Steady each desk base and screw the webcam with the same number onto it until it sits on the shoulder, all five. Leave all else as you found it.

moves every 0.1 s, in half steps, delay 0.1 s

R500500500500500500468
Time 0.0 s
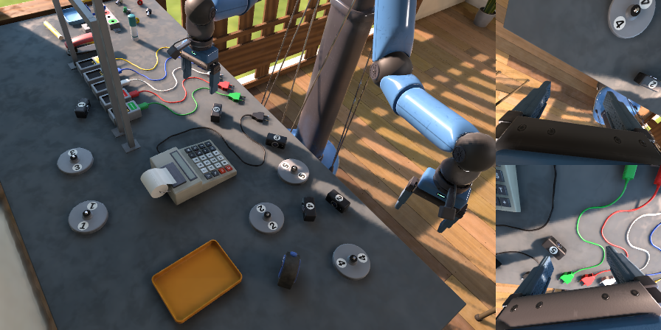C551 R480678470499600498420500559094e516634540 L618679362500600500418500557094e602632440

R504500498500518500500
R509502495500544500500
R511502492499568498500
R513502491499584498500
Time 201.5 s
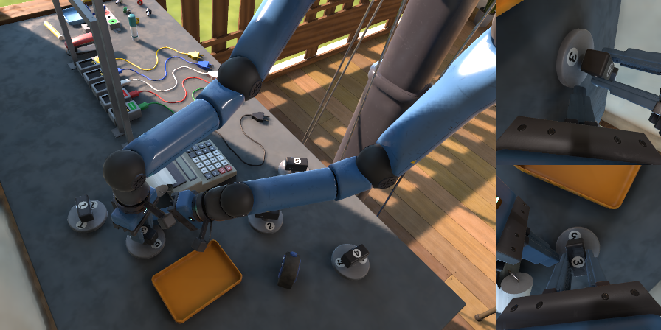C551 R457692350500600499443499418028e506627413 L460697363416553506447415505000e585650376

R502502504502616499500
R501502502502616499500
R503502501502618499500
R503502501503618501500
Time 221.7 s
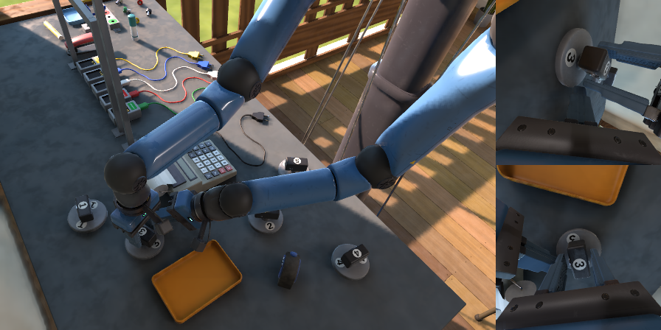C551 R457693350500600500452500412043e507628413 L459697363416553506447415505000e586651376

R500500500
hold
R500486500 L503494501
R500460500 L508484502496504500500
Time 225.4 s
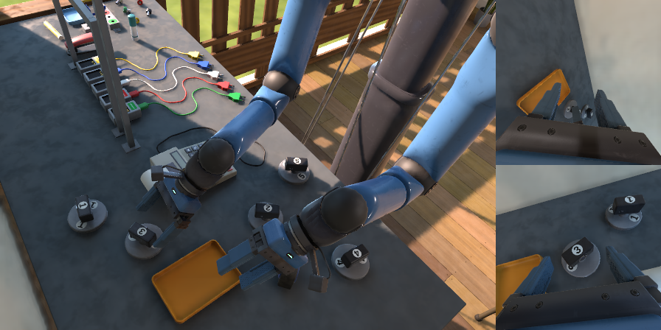C551 R460688352438570463449500586094e536653442 L506659314424558472438422507061e609656376

R484528491
R483534489
R483532489
R486526492
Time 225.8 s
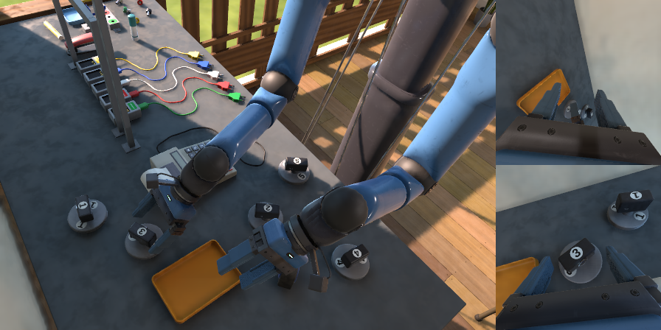C551 R457694349438570464449500586094e533652439 L506659314424558472438422507061e609656376

R490520494
R493514495
R494510497
hold
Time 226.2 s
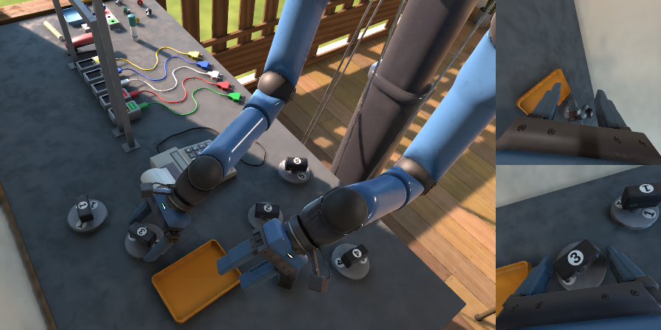C551 R454699348438570464449500586094e532651437 L506659314424558472438422507061e609656376

hold
R501498502500498500460
R501500502500498500460
R500500500500500500460
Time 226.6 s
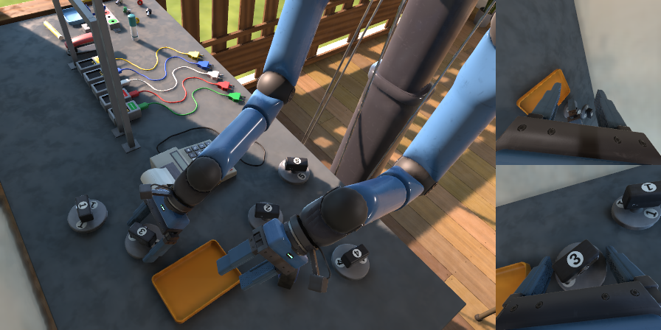C551 R454699348438570463448500586090e532651438 L506659314424558472438422507061e609656376

R500500500500500500460
R500500500500500500490
R500500500500500500490
R500500500500500500490
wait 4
R494474497496504497500
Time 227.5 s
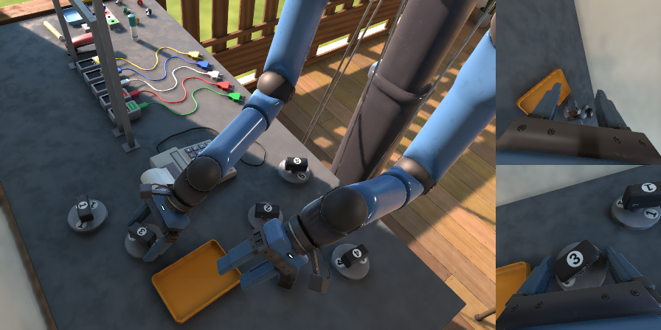C551 R454699348438570463448500586089e532651438 L506659314424558472438422507061e609656376

R483448493494510497500
R469428494491514496500
R459422500493516495500
R441428509494522497500
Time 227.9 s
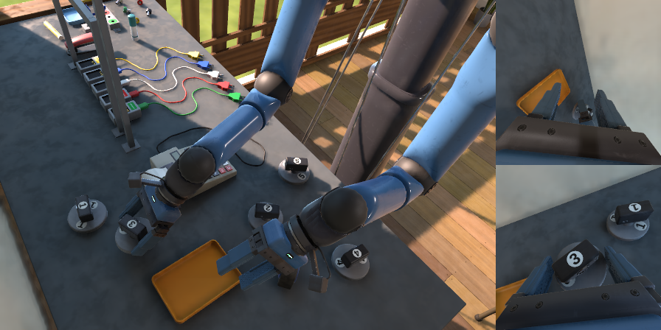C551 R446683347437570466459507591089e528649434 L506659314424558472438422507061e609656376

R420440521495526498500
R404458537496530497500
R394472551499532498500
R396484568499532498500
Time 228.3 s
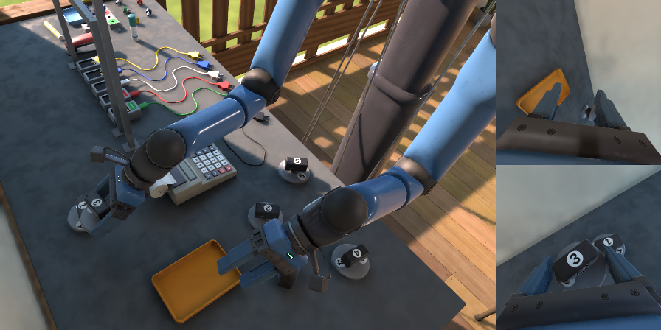C551 R427676355433571478479510597089e518644429 L506659313424558472438422507061e609656376

R401492582498532501500
R412500594498532501500
R426506602498532501500
R440514611498532501500
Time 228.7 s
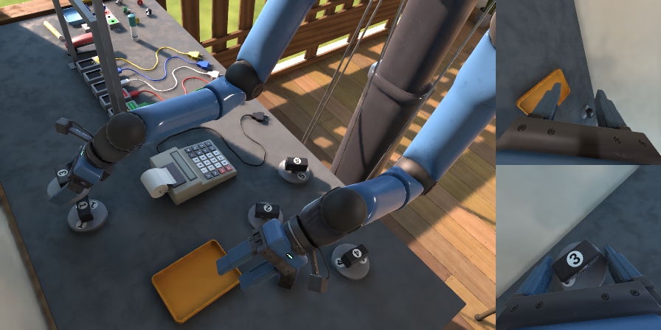C551 R407677375430571495503511599089e509640431 L506659314424558472438422507061e609656376

R451520614499530503500
R464538613504526503500
R478552606507520501500
R489562576509512500500
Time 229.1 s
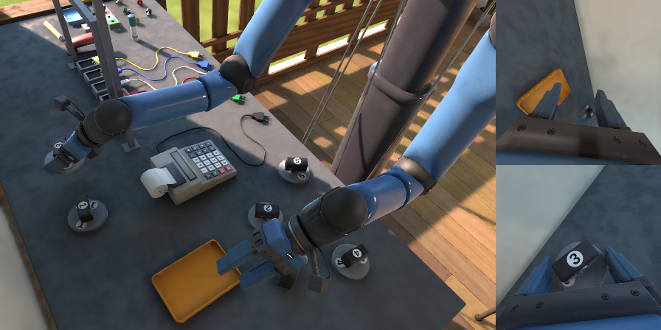C551 R398687402430570512524508597089e507642438 L506659314424558472438422507061e609656376

R496566548512504500500
R501556522513496499500
R504540507511494499500
R503522501
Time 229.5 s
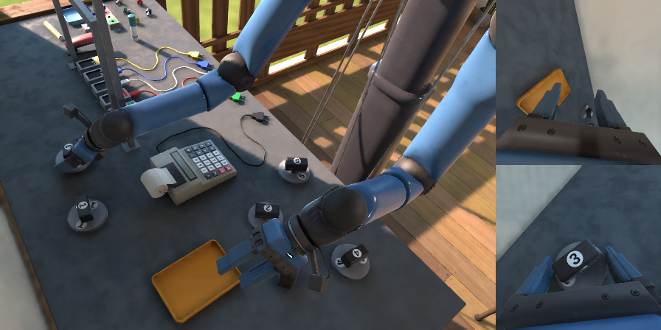C551 R397698407430569516523501597089e506642439 L506659314424558472438422507061e609656376

R502508499502498499500
R502500499
hold
hold
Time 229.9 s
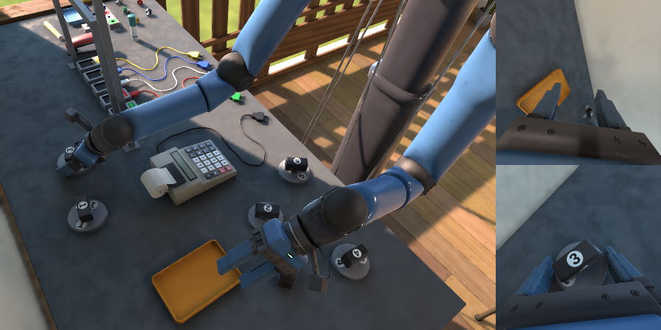C551 R397699407430569516522500598089e505642439 L506659314424558472438422507061e609656376

R502502499500500500510
hold
hold
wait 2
L500498500
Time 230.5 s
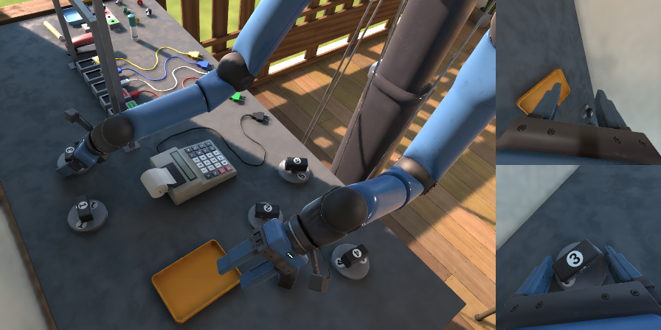C551 R397699407430569516522500598091e505642439 L506659314424558472438422507061e609656376

hold
hold
hold
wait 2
R505476502496506500500
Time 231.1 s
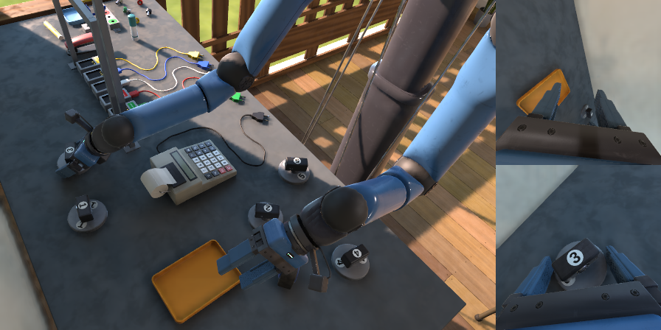C551 R398699407430569516522500598094e505642438 L506659314424558472438422507061e609656376

R509454500489510501500
R510436497488510502500
R511424494486512503500
R512414484480512502500
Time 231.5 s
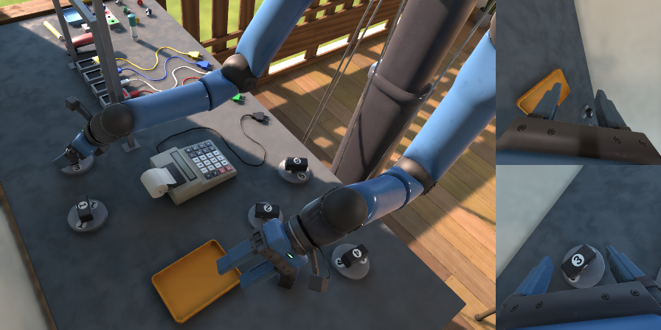C551 R400686406430570515530510595094e509644440 L506659314424558472438422507061e609656376

R516412471477508499500
R528414448474500498500 L500500500
R545420428474492498500
R565434419471486498500
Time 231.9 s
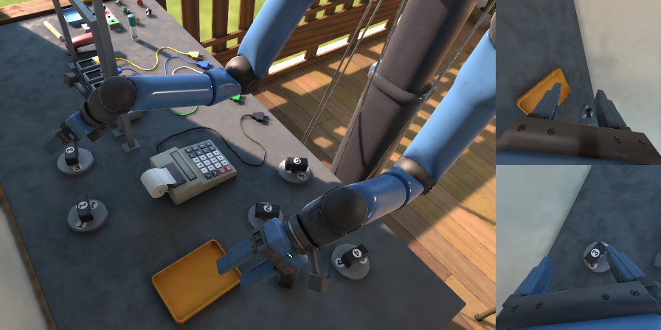C551 R406667395431572501531528591094e511644439 L506659314424558472438422507061e609656376

R583446418470482498500
R601458426472478499500
R614468437472474499500
R622478456475474500500
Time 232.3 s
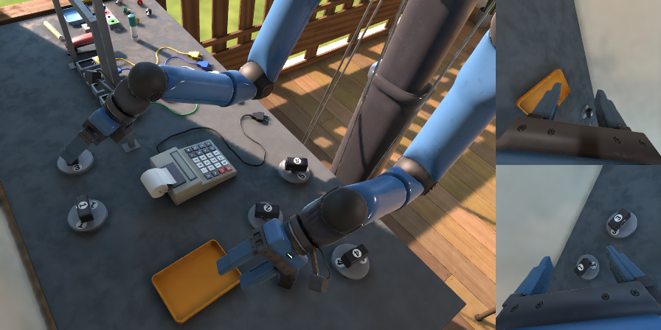C551 R428657378433570474516547587094e522650442 L506659314424558472438422507061e609656376

R623484476477474504500
R620490494480478504500
R610494508484482504500
R588496515489484504500
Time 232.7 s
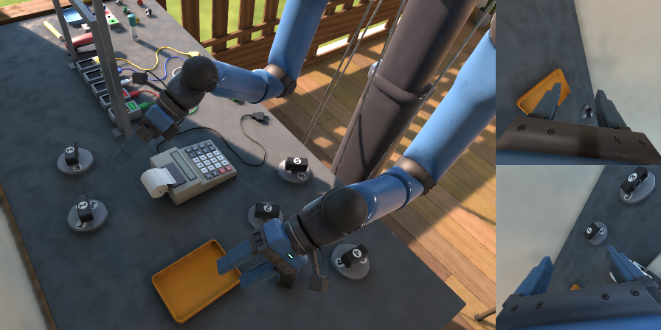C551 R457654377438562452499561579094e539656455 L506659314424558472438422507061e609656376

R566498516493488504500
R543500513495494503500
R525502509498496501500
R512502505
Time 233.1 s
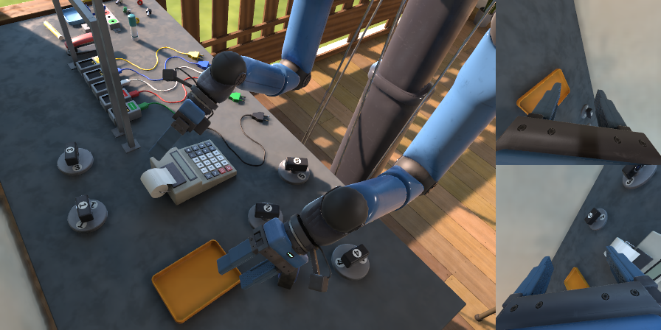C551 R465653379439559447494563577094e547657463 L506659314424558472438422507061e609656376

hold
hold
hold
hold
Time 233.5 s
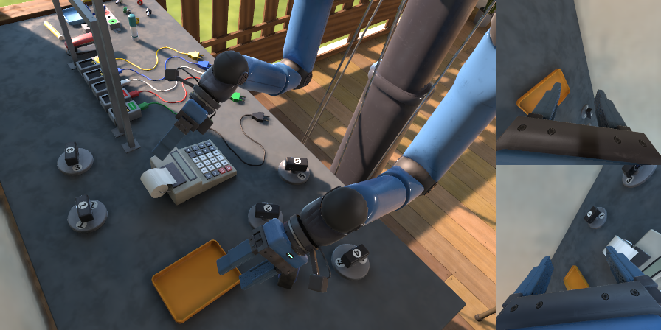C551 R466654379439559447494563577094e547657464 L506659314424558472438422507061e609656376

hold
hold
hold
hold
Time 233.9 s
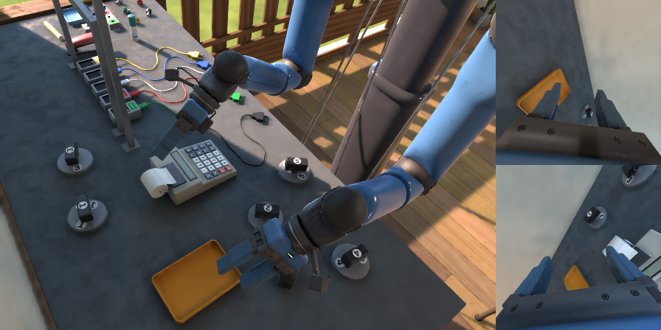C551 R466654380439559447494563577094e547657464 L506659314424558472438422507061e609656376

hold
hold
hold
hold
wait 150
done
